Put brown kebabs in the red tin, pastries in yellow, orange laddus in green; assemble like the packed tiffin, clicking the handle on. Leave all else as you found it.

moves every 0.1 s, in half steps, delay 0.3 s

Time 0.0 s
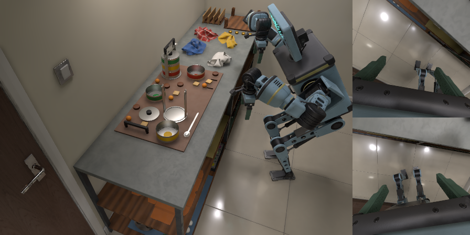C544 R615719612500600500501500600110e618687685 L577733501500600500501500600110e635701457

hold
R500496500e494504497 L500496500
R502488500e483512492 L500486500e492508499
R502476500e480512487 L502476500e488510500
R500466500e480504485 L502468500e488500502
R500458498e482494483 L500456500e489488505
R502450498500500502500e486484482 L500448500e489480507
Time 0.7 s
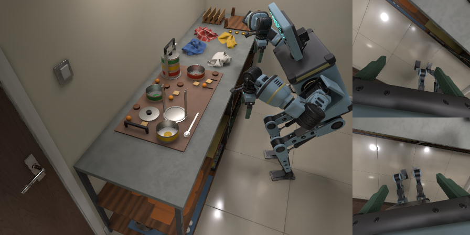C544 R615717612500600500501500600110e616689684 L578730501500600500501500600110e634702457

R500452500e492480487 L500452500500500502500e493476505
R500458500e495476491 L500460500e496474503
R500458500e499470492 L500458500500500500500e497470506
R500460500e503466496 L500460502e497466506
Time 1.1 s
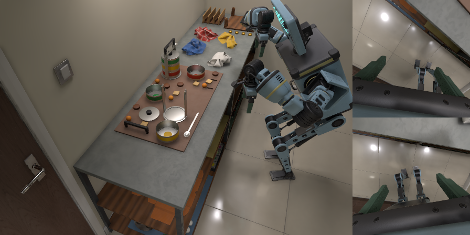C544 R616707611499600499501501600110e613687680 L578720501500600500501500600110e632700458

R500460500e504462499 L500460500e501462504
R500458500e506458501 L500458500e504458503
R500454500e508454499 L500454500e503454504
R500458500e508458501 L500458500e504456503
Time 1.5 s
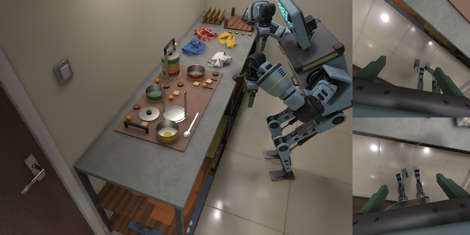C544 R616697612499600500501500600110e613681679 L578711502499600500501500600110e631693459

R500458500e508458501 L500456500e504458503
R500458500e508456501 L500456500e503458504
R500456500e508456501 L500456500e504456503
R500456500e510456499 L500456500e506456503
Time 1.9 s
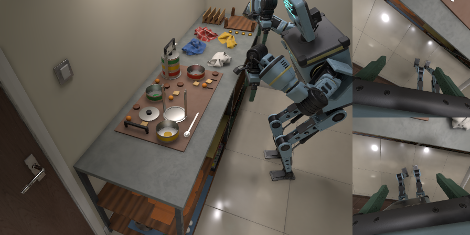C544 R616688612499600500501500600110e614671678 L578701501499600500501500600110e632683460

R500462500e508460499 L500462500e504462503
R500462500e508462499 L500464500e503462504
R500462500e510460501 L500462500e505460505
R500470500e512462504 L500472500e506462503
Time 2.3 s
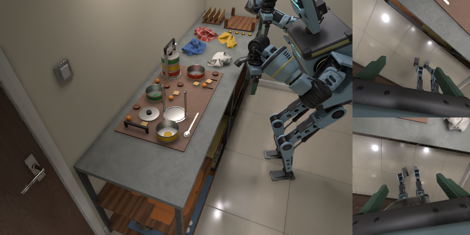C544 R616678612500600500501500600110e616661679 L578691501499600500501500600110e633673461

R498482500e508474503 L498484500e506470501
R496498499500500498500e504490503 L496500499500500498500
Re500502502
hold
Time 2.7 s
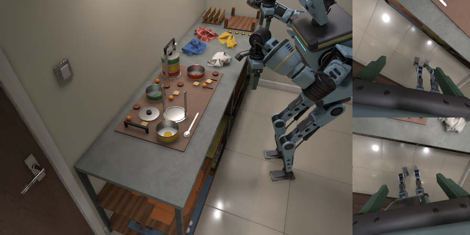C544 R616670612499600499501501600110e618653679 L578684501499600500501500600110e634665462

L502494500
hold
hold
B502501501
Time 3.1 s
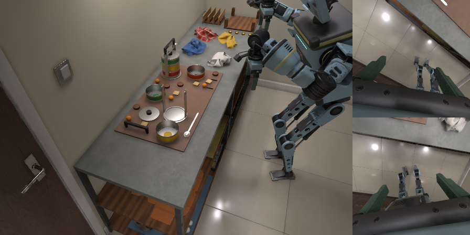C544 R615671612501600500501500600110e619652679 L577685501501600500501500600110e634664462

B505504503
B510508505
B514512507
B518515510
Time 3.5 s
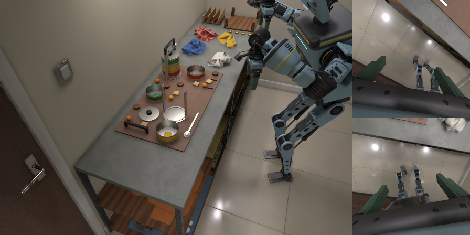C544 R615671611500600500501500600110e618652679 L577684501500600500501500600110e634663462

B522519512
B526522514
B530524516
B533527518
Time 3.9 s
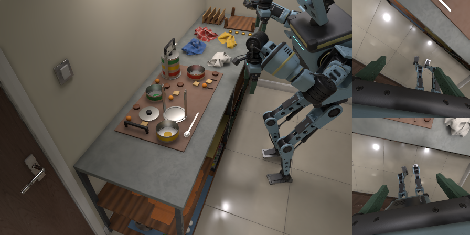C544 R607671603500600500498500600110e611652672 L573685492500600500498500600110e631663456

B536530520
B538532521
B540534522
B542536523
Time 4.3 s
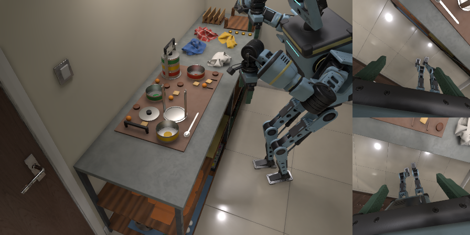C544 R593671587500600500493501600110e593652657 L564684474500600500493500600110e624663442

B544537524
B545538525
B546539525
B547539526
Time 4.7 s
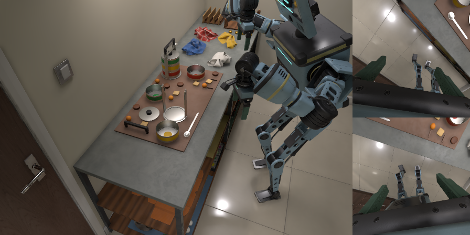C544 R575671564500600500486500599110e571652635 L554684450500600500486500599110e616663422

B547539526
B546539525
B545538524
B544537524
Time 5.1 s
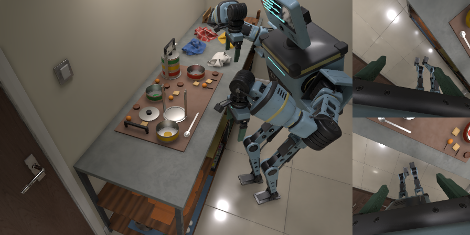C544 R556671537500600500478500598110e547652607 L544684421500600500478500598110e609663398

B542536524
B541535523
B539533521
B536530520
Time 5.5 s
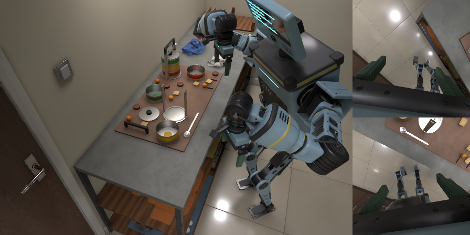C544 R540671509500600500471500596110e526652578 L537685392500600500471500596110e604663375

B533527518
B530525516
B526522514
B522519512
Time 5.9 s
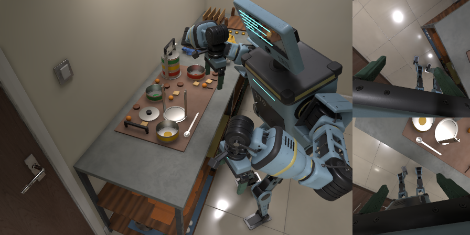C544 R529671484501600500465500594110e510652552 L533685368500600501465500594110e601663354

B519515510
B515512508
B510508506
B506505504
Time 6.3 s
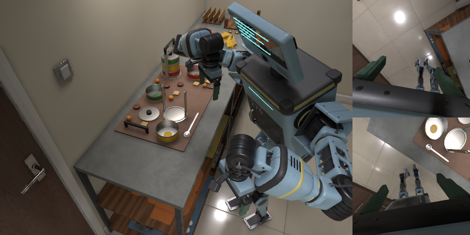C544 R522671468501600500461500592110e499652533 L531685352500600501461500592110e599663340

hold
hold
hold
hold
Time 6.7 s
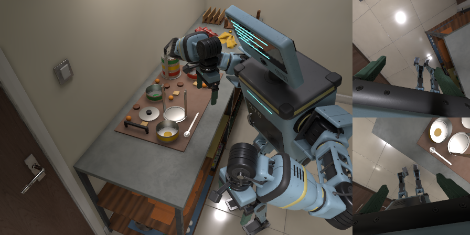C544 R520671462501600500459500591110e495652525 L531685346500600500459500591110e599663334

hold
R485512518500500502500e503492539
R470526542497502504460e506490573
R459534565497504506460e513492603
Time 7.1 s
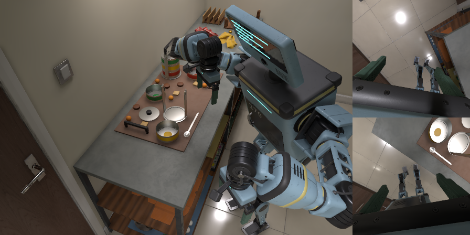C544 R520671462500600500459500591110e495652525 L531684346500600500460500591110e599663334

R452540576497502508460e523492616
R447544578497502508468e529500613
R448544576497504510500e529516603
R448544574497504510500
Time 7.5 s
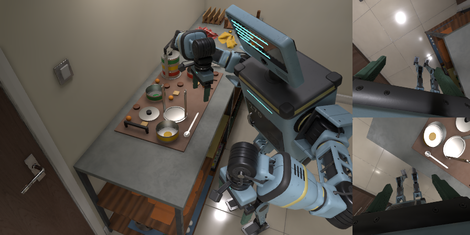C544 R513677473497600498461500592083e497650539 L531685346500600500460500591110e599663334

R446544576497502508500
R444544575497502508500
R444544573497504508500
R444544571499504508500
